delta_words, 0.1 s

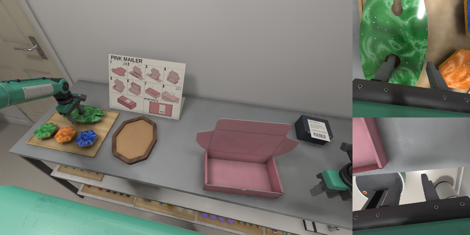R 473 573 172, 0 100 1, 99 0 -13, 40. L -527 680 591, -1 100 1, -21 0 -98, 62. Base. Head 12 49. Camera 1523, 0 76 65, 100 0 0

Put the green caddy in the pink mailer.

R right 0 L up 1 tipaway 0 close 22 B500500500
